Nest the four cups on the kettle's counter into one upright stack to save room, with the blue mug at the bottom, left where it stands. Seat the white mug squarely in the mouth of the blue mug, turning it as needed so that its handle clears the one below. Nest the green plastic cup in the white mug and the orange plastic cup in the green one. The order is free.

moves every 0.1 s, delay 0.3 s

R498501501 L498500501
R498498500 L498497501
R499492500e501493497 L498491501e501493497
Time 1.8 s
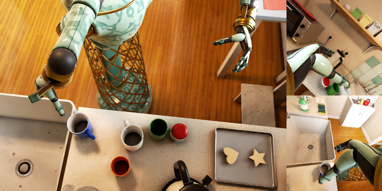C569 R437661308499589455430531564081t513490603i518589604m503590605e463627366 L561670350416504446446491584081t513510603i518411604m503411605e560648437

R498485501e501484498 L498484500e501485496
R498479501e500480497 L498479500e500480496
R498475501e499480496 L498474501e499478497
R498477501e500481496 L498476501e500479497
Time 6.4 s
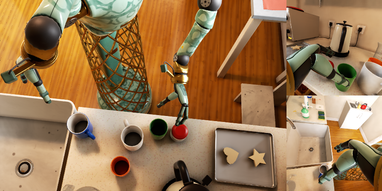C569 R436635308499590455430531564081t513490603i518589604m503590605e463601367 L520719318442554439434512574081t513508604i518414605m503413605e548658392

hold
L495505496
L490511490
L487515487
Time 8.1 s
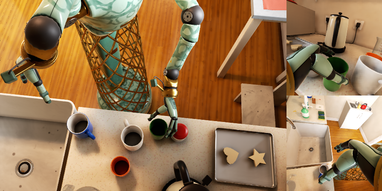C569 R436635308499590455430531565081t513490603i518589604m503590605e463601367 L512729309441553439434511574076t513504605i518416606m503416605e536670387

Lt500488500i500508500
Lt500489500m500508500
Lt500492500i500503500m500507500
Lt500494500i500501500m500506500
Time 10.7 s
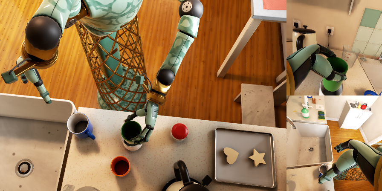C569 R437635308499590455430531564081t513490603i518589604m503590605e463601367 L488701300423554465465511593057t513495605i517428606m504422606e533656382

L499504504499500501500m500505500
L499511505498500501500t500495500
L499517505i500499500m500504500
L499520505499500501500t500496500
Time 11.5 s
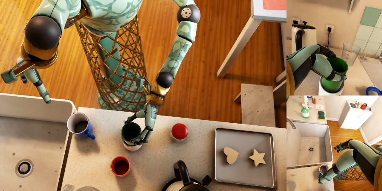C569 R437635308499590455430531565081t513490603i518589604m503590605e463601367 L488707300423552464465512593057t513495605i518428606m503422605e532666383

L498512505500501499500t500497500m500503500
L499505504t500499500i500499500m499500500
Lt500501500i500498500m500499500
Lt498503500i500497500m500497500
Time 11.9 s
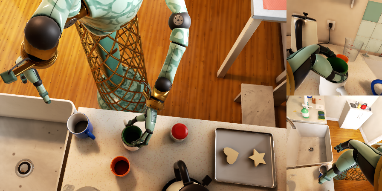C569 R436635308499590455430531564081t513490603i518589604m503590605e463601367 L488719300423552463464512593057t513495605i518428606m503422605e526674384

Lt498505500i500496500m500496500
Lt498509500i500491500m500493500
Lt499513499i500489500m500491500
Lt499514497m500494500
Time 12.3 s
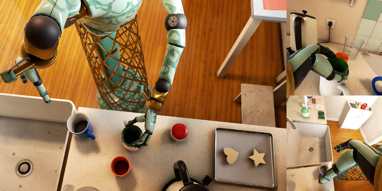C569 R436635308499590455430531564081t513490603i518589604m503590605e463601367 L488721300423552464465512593060t514496605i518426606m503420605e524674383

Lt499510497i500494499
Lt500502499
Lt500498501m501500500
hold
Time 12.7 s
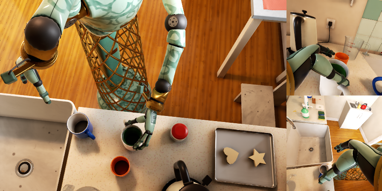C569 R436635308499590456430531565081t513490603i518589604m503590605e463601367 L488721300423553464465512593080t513507604i518416606m503412606e524674383

hold
hold
hold
Rt500498499i500503498m500501499
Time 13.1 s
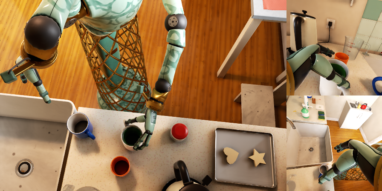C569 R436635308499590455430531564081t513490603i518589604m503590605e463601367 L488721300423552464465512593081t513511603i518413605m504411606e524674383

Rt500491496i500510495m500507497
Rt500485491i500514492m500514492
Rt499484488i500518487m500515490
Rt498488490i500512490m500514489
hold
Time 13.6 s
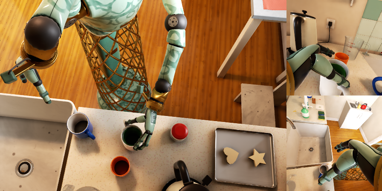C569 R436635308499590455430531565081t513487602i518592603m503592604e463601367 L488721300423552464465512593081t513510603i518413605m504411606e524674383

Rt501497497
Rt502498498i500501499
R500500501t501501502i500497503m500497503 L500498505
R502504494498495499500t500508507i500489509m500488509 L507493508
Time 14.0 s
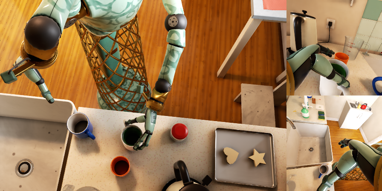C569 R436635308499590455430531565081t511471591i518609591m503609592e463601367 L488721300423552464465512593081t513510603i518413605m504411606e524674383

R505509486496489499500t500511509i500488509m500488509 L515487512
R508512480495485499500t500510507i500488508m500488508 L522482516
R509513478494483498500m500495503 L525480518
R507511482495486498500t500504502m500497502 L520483519499499501500e529489513
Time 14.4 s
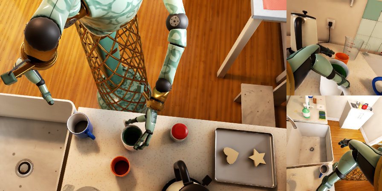C569 R437636306501589455429532562081t512472592i518606594m503606595e463601366 L489720300423553464465512593081t513510603i518413605m504411606e527674384

R503508488496490499500i500498501 L514488519499498500500
R502506491497492499500t500503501i500492503m500495502 L512491519500497499500
R502506492497492498500t500497498i499500500m500499500 L512492518500497500500
R504508489496490498500t500501500i500499500m500499500 L516491522500496501500
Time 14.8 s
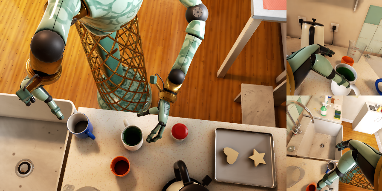C569 R441641296514585450418538542081t512482599i518594601m503596602e462601365 L500713306423552463464512592081t513510603i518413605m504411606e542670390

R507511484495487499500i500504498m500502499 L526488531500494501500
R510514480494484499500t501502501 L533486537500493500500
R511515479494482498500m500501500e497502492 L535486539500492500500e522473526
R511516480494482498500e489501485 L534487538500492501500
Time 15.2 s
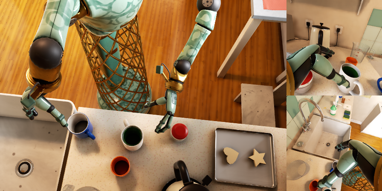C569 R442644291523583448414541528081t512482599i517592602m503594603e460600364 L507709313425552459459513590081t513510603i518413605m504411606e549660393

R510517480494483498500 L532487535500493501500
R510517481493482497500t499500500 L526489530500495500500
R510517482493482498500 L519492523500496500500
R511517484493482498500 L512494515500497500500
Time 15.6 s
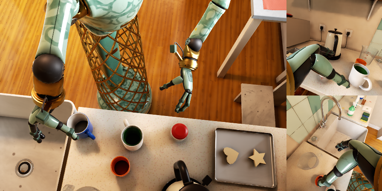C569 R448651281538578450411545502081t513484600i518594601m503595603e457600359 L522704329431552449448513584081t513510603i518413605m504411606e560648406

R512518485494482498500 L505497507
R512518486494483498500 L501500502
R511518488494483497500
R511518490494482497500
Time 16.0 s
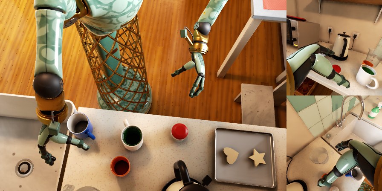C569 R452658274552572454414546477081t513484600i518594601m503595603e450601353 L531700339435552445442513580081t513510603i518413605m504411606e565644417

R512518492493482498500
R512517494493482498500
R511518496494482498500
R511518497494483498500
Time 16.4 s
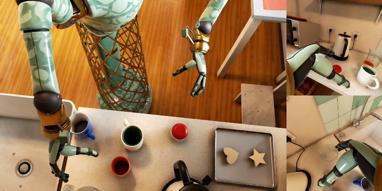C569 R459667267567566466428546448081t513484600i518594601m503595603e440604345 L532700339435552445442512580081t513510603i518413605m504411606e565644417

R512518498494482498500
R512518500494482498500
R511518502494482498500
R510518504494482498500
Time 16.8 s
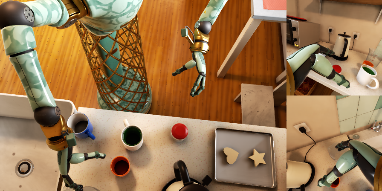C569 R465675264576561479446542427081t513484600i518594601m503595603e429611337 L532700339435552445442512580081t513510603i518413605m504411606e565644417

R510517505494483497500
R510517507495483497500
R509517508494482498500
R508517509494482498500
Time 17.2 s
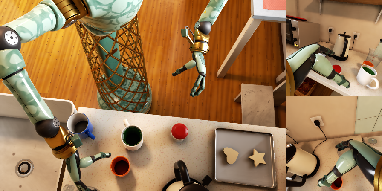C569 R470683264582558496470536411081t513484600i518594601m503595603e418623331 L532700339435552445442512580081t513510603i518413605m504411606e565644418

R507517510494483498500
R506516512494483498500
R506515513494482497500
R505516515494482497500
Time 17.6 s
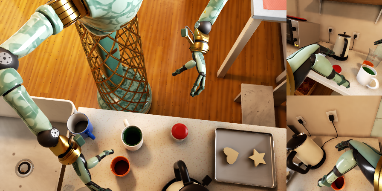C569 R475691267582555513497528404081t513484600i518594601m503595603e411640327 L532700339435552445442512580081t513510603i518413605m504411606e565644418

R505518517494482497500
R505518517494483498500
R504516515494483499500
R502514514494483498500
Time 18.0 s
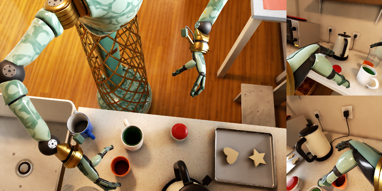C569 R476699272578554530523519405081t513484600i518594601m503595603e411651326 L532700339435552445442512580081t513510603i518413605m504411606e565644418

R501514515494483498500
R501515516494482498500
R501515516494482498500
R501514516494483498500
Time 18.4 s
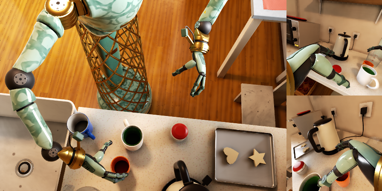C569 R478705277571555543545511411081t513484600i518594601m503595603e415657324 L532700339435552445442512580081t513510603i518413605m504411606e565644418

R501514516495484499500
R500511514496487499500
hold
R500499506
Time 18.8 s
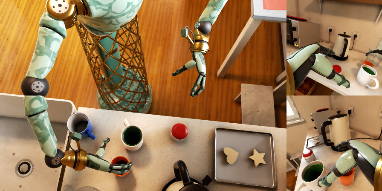C569 R478713284559558557570500428081t513484600i518594601m503595603e424664322 L532700339435552445442512580081t513510603i518413605m504411606e565644418

R500498505
hold
hold
hold
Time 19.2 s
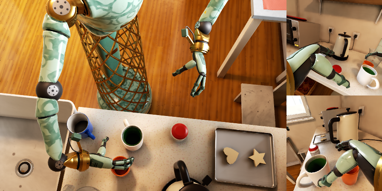C569 R477716287552559561577497437081t513484600i518594601m503595603e430669322 L532700339435552445442512580081t513510603i518413605m504411606e565644418

hold
L501500502
hold
L500500502
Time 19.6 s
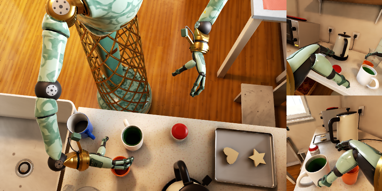C569 R477716287552559561577497437081t513484600i518594601m503595603e429669322 L532700339435552445442512580081t513510603i518413605m504411606e565644418

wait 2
R504503509
R508508515
R511512519499500501500
R512514521
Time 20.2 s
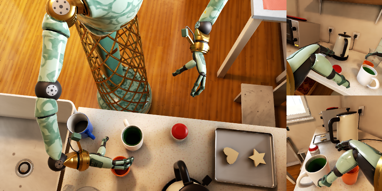C569 R477716287552559561577497437081t513484600i518594601m503595603e429669322 L532700339435552445442512580081t513510603i518413605m504411606e565644418

R512514520
R511513516
R509511513
R507509511
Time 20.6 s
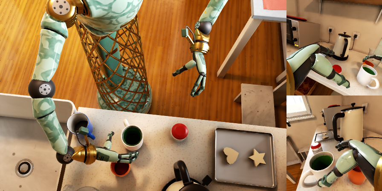C569 R482722293552560561577497437081t513484600i518594601m503595603e425668323 L532700339435552445442512580081t513510603i518413605m504411606e565644418

R504505508
R502502505
R501500503
hold
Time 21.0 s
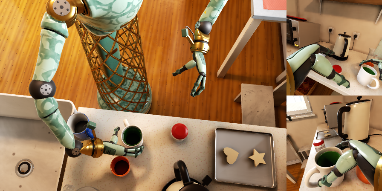C569 R486727298552560561577497437081t513484600i518594601m503595603e425670323 L533700339435552445442512580081t513510603i518413605m504411606e565644418

R500499503t500503502i500497502m500495502
Rt500510504i500490504m500488502
Rt500511504i500489504m500488502
Rt500510502i500501499m500491501
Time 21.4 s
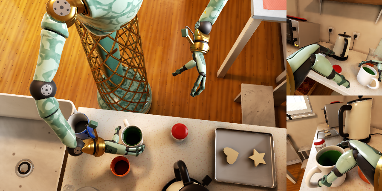C569 R487728299552560561577497437081t513484600i518594601m503595603e425670324 L532700339435552445442512580081t513510603i518413605m504411606e565644418

Ri500505498m500494501
Rt500495498i500495501m500499500
Rt500503501i500485504m500494501
Rt501518502i499477504m500490500
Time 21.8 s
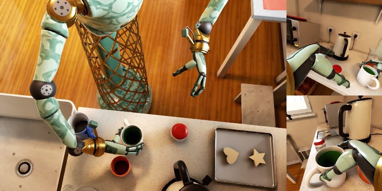C569 R487728299552560561577497437078t513495604i518589603m503584605e425670323 L533700339435552445442512580081t513510603i518413605m504411606e565644418

Rt501528502i499476502m500488500
Rt501528501i499479501
Rt501534501i500474498m500485498
hold
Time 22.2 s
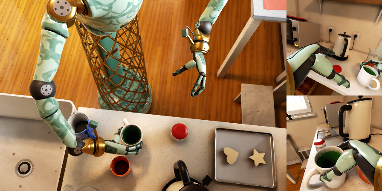C569 R487728299552560561577497437074t512494604i518581606m503581605e425670324 L533700339435552445442512580081t513510603i518413605m504411606e565644418

hold
Ri499477499m501486499
hold
R500498503
R499489503
R496478504500501500500
R486467506500506500500
R475461508500511500500
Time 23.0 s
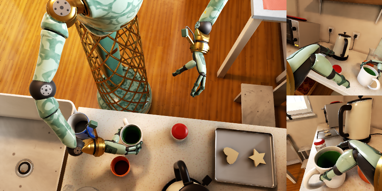C569 R487728299552560561577497437072t513495604i518579605m503579605e425670323 L532700339435552445442512580081t513510603i518413605m504411606e565644418

R469458511500514499500t504533501i499476499m500487499
R466458513500516499500
R463462513500516499500
R459468513501517499500e462492545
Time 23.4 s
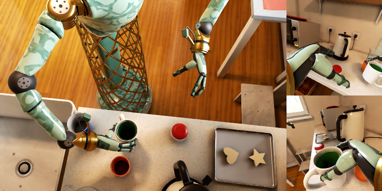C569 R481716300557561556571498430071t511495604i518579605m503578605e411660327 L533700339435552445442512580081t513510603i518413605m504411606e565644418

R455478514501518500500
R452488515501517500500
R453497514501516500500
R456505513501514500500
